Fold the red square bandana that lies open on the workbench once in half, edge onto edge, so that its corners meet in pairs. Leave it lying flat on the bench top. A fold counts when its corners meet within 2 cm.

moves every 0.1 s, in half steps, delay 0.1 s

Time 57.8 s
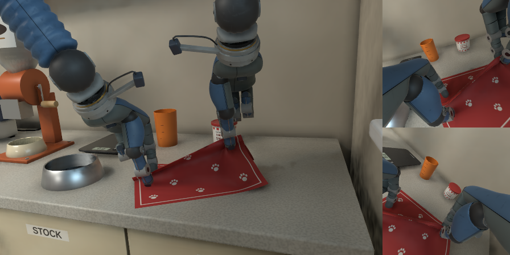C513 R521550430504600500508500600000t527563699i531586701m511572601r481569590e510394334 L470569430524597498492500400017t527457698i528399700m511430620r482436607e385416386

Lt500495500i501505500
Lt499495500i500505500
Lt499495500i500505500
Lt499495500i500505500
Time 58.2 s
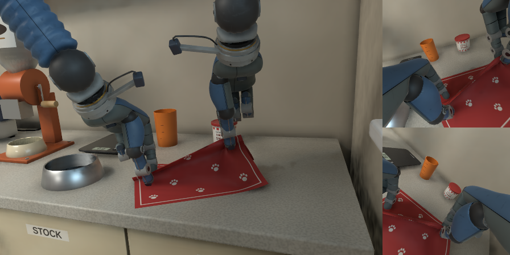C513 R521550430504600500508500600000t527563699i531586701m511572601r481569590e511394334 L470569430524597498492500400009t527452698i529405700m511430620r482436607e385416386

Lt500494500i501505500
Lt500494500i501505500
Lt500493499i501505500
Lt499494499i500505500
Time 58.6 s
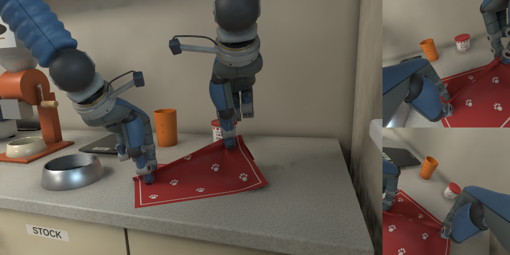C513 R521550430504600500508500600000t527563699i531586701m511572601r481569590e511394334 L470569430524597498492500400000t527446698i530411700m511430620r482436607e385416386

Lt499494500i500505500
Li501505500
Lt500495500i501505499
Lt500494500i501505499
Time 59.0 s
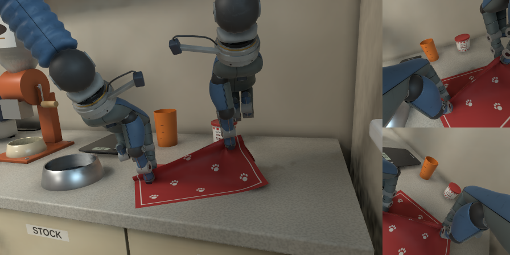C513 R521550430504600500508500600000t527563699i531586701m511572601r481569590e511394334 L470569430524597498492500400000t526441699i531416700m511430620r482436607e385416386

Lt500493499
Lt500492499
Lt500494498i500503499
Lt501490497i501508498m500500497r500500498
Lt501486496i502512496m500501495r500500495
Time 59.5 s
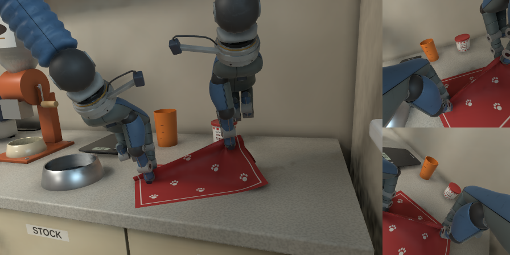C513 R521550430504600500508500600000t527563699i531586701m511572601r481569590e511394334 L470569430524597498492500400000t526440699i530415701m511430619r482436606e385416386

Lt501485496i502514496m500501495
Lt501484495i502513496m500500495r500500495
Lt501483495m500500495r500500495
Lm500500495r500499495
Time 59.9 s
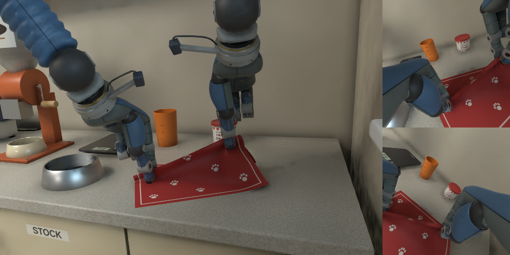C513 R521550430504600500508500600000t527563699i531586701m511572601r481569590e510394334 L470569430524597498492500400000t526440699i530416701m511430612r482435599e385416386

Lm500500495r500499496
Lm500500495r500499496
Lm500500495r500499496
Lm500500495r500499496
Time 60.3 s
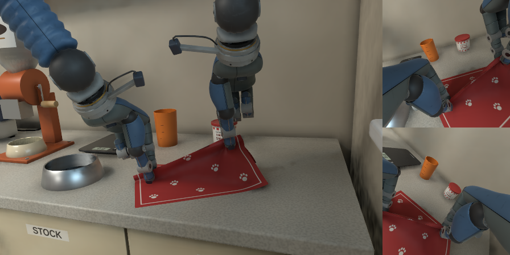C513 R521550430504600500508500600000t527563699i531586701m511572601r481569590e510394334 L470569430524597498492500400000t526440699i530416701m511430605r482434594e385416386

Lm500499497r500498497
L496496498m500498498
R498494498 L496490498r500498499
R498494496 L496480500m500499499
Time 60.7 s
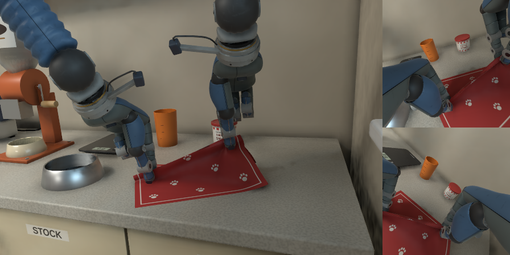C513 R521550430504600500508500600000t527563699i531586701m511572601r481569590e511394334 L470568430524597498492500400000t526440699i530416701m511428602r482432591e385416386

R498492494 L496466502t501487496i502511496
R499494490 L494454504t501490497i502508497
R501494490 L494444504m500500501r500501501
R501494488 L492438503i501510497m500500503r500501502
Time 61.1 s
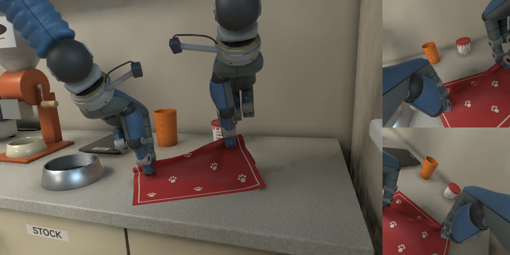C513 R521550429504600500508500600000t527563699i531586701m511572601r481569590e511393333 L469562430524597498492500400000t526438699i531414701m511428601r482431590e383410385

R503492490 L494434506
R501492490 L494438506t501490498i502512497m500500501
R500492492 L494448504t501488497i502512496m500500499r500500499
L494462504t501487496i502513496m500500498r500499499
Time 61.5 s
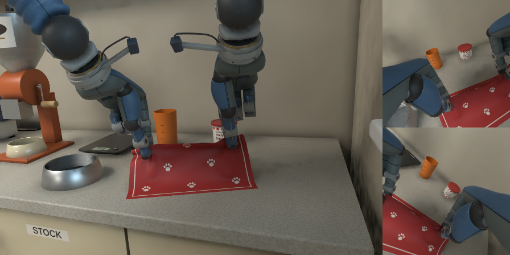C513 R522549428504600500508500600000t527563699i531586701m511572601r481569590e511392333 L469551432524597499492500400000t526440699i531416700m511428604r482432592e382400383

R498494496 Lm500500498r500499498
Lt500489497i501508498
R498496498 Lm500500501r500501501
Lt501489497m500500502r500501502
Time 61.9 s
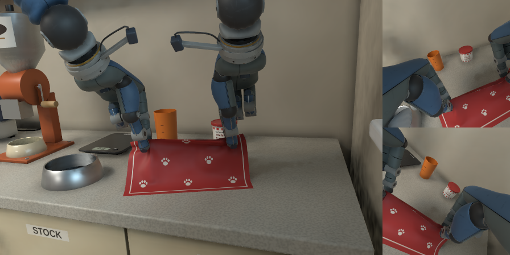C513 R522549427504600500508500600000t527563699i531586701m511572601r481569590e512391332 L468549432524597498492500400000t526440699i530416700m511428602r482431590e382398383

Lm500501503r500501502
Lr500500502
hold
hold
hold
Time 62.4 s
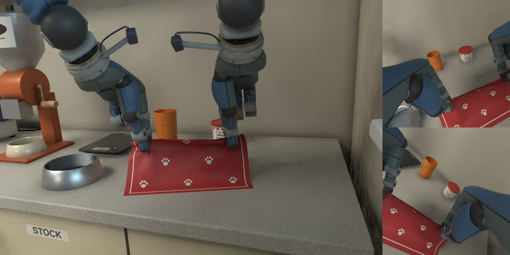C513 R522549427504600500508500600000t527563699i531586701m511572601r481569590e512391332 L468549432524597498492500400000t526440699i530416700m511429605r482432593e382398383

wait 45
R498486500 L498486500e500508502
R498476502 L498476502
R498460506504500500500 L498460508504500500500
R497452510510500499500 L497452512510500499500
R499450516520500497500 L497450518520500499500
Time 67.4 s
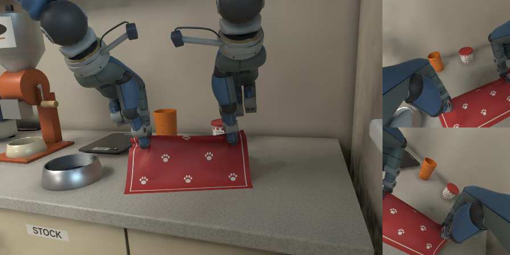C513 R522545428504600501508499600000t527563699i531586701m511572601r481569590e512388331 L469545433524597499492501400000t526440699i530416700m511429605r482432593e380395382

R499452522526500498500 L497456520528500498500
R499462524530500498500 L499462524532500498500t501487497i502510497m500499499r500500499
R500466530532500498500 L502468528532500496500t501486496m500499498r500500498
R502474534534500498500 L504474534532500496500t501485496i502512496m500499497
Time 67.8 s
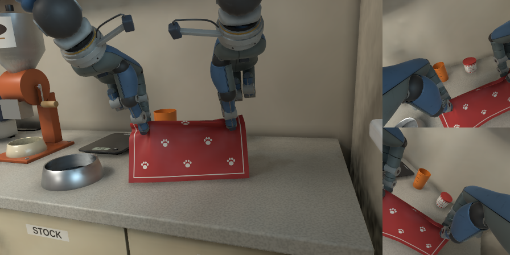C513 R523537433506598518508482598000t527563699i531586701m511572601r481569590e511385330 L468537438525596516492518402000t526440699i531416701m511429604r482432593e381394382

R502478538532500498500 L504478538532500496500i502513496r500499498
R501484542528500498500 L501482544528500498500t501483495i502514495
R501488546522500497500 L501488544522500497500
R500494540514500499500 L501494542516500499500t501484495
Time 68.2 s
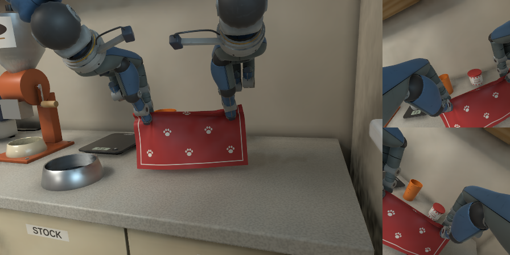C513 R523533442507593536508464593000t527563699i531586701m511572601r481569590e512390331 L469533446526591533492536407000t526438699i530415701m511428602r482431591e383398382

R498496532 L500496532t501486496i502515495m500500499
R499496518 L499498518t502485496i503516495
hold
Lt501489497i502513496r500500499
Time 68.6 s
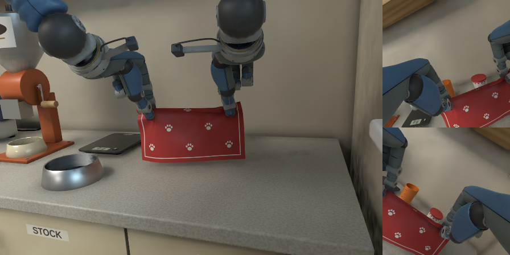C513 R524533448507592539507460591000t527563699i531586701m511572601r481569590e513393332 L470533453527589537492540409000t526438699i530414701m511428601r482431591e384400382

R496496496 Lt501491497i501510497m500500501
Lm500500502r500501501
Lt501491497m500501503r500501503
hold
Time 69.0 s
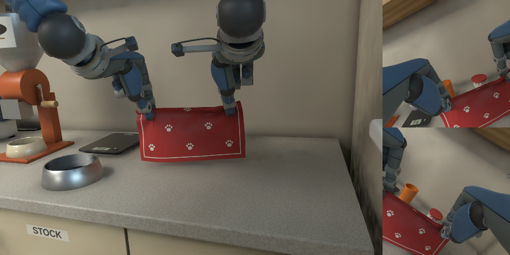C513 R524533447507591540508460591000t527563699i531586701m511572601r481569590e512393332 L470533452527589537493541409000t526439699i530415701m511428602r482432591e384400382

Lm500500502
R496496500 Lm500500501
Lm500500501
hold
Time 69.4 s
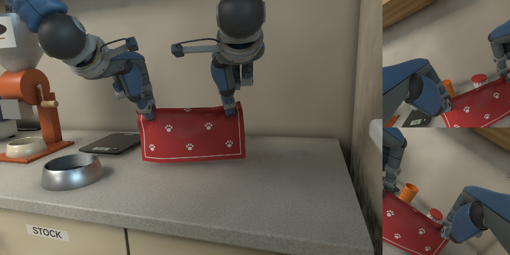C513 R524533448507591540507460591000t527563699i531586701m511572601r481569590e512393333 L470533452527589537493541409000t526439699i530415701m511429605r482432593e384400382

hold
hold
hold
hold
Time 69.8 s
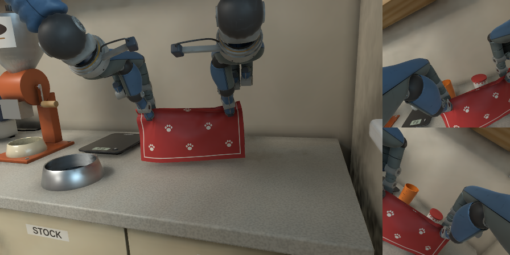C513 R524533448507591540508460591000t527563699i531586701m511572601r481569590e512393333 L470533452527589537493541409000t526439699i530415701m511429605r482433594e384400382

Lr500501501
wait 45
R497498488 L497498488
R497500478 L495498478
R496502462 L496502462
R495506452 L495506452
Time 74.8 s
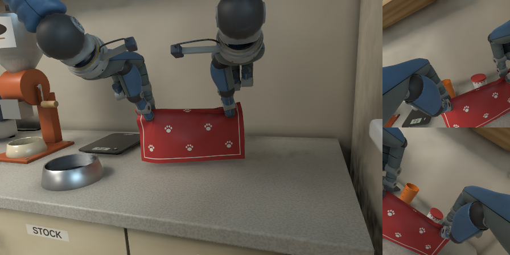C513 R524533445507591540508460591000t527563699i531586701m511572601r481569590e513392332 L470533449527589537493541409000t526439699i530415701m511429605r482433594e384399382

R492514439498500500500 L494514439498500500500i502510497e508518502
R490522431496500500500 L492522431496500500500t501489497i502511497m500500499r500499499
R490528427494500502500 L492530427494500500500t501488496i502512496m500500498r500499498
R490534429494498502500 L492534427494500502500t501486496i502513496m500499497r500499497
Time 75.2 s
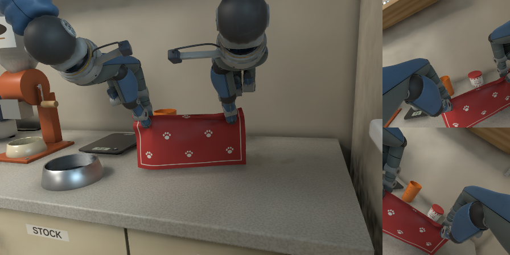C513 R523537433508592539508460591000t527563699i531586701m511572601r481569590e513390331 L469537438527589536493539408000t526440699i531416700m511429604r482432593e386401382

R490540431492498502500 L492538429494500502500t501484496i502513496
R492544431492500502500 L494540434494500502500t501483495i502514496r500499499
R492546433492500502500 L492546435492500502500m500500499
R492548435492500502500 L492548437492500502500r500499499
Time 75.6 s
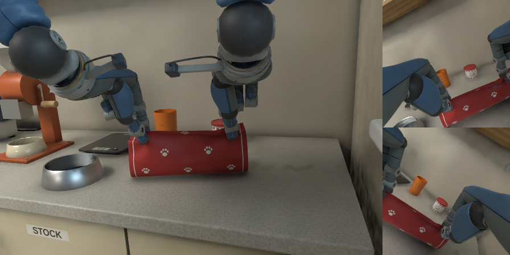C513 R522545421507593536508464593000t527563699i531586701m511572601r481569590e515392331 L468544426527591533493536407000t526438699i530414701m511428602r482431591e389405381

R492548439492500500500 L492550437492500502500
R492550441492500500500 L494552438492500500500t501488497i502513496
R492552441492500500500 L494550441494500500500t501491497i502510497r500501501
R491552443494500502500 L491552443494500500500m500500502r500501502e510554505
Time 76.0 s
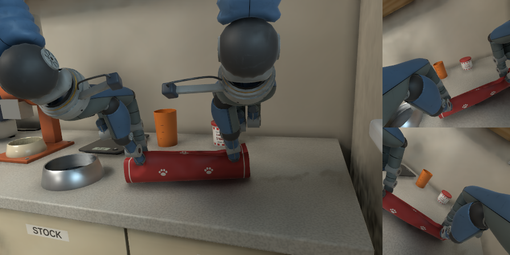C513 R521554410507595532508468594000t527563699i531586701m511572601r481569590e516397333 L467554415526592529493532405000t526438699i530414701m511428601r482431590e393412381

R493548447 L493548447496502502500
R493544451496500500500 L493544453m500501503r500501502
R494536462 L496536460496502500500
R494530468 L494530468
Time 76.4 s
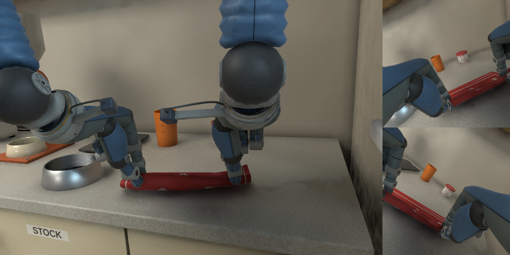C513 R520563402507595530508470595000t527563699i531586701m511572601r481569590e518403334 L466563406526593527492530405000t526439699i531415701m511429604r482432593e395420381

R495522476498500500500 L495522476498500500500m500500501r500500501
R495516480 L495516482
L497508490
R498500494 L496502494
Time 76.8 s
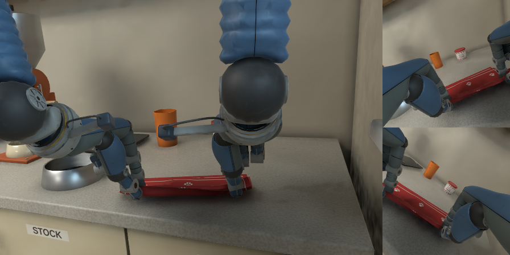C513 R520567398507595529508470595000t527563699i531586701m511572601r481569590e519406334 L466566403526593527492530405000t526439699i531415701m511429605r482432593e397423380

hold
hold
hold
hold
hold
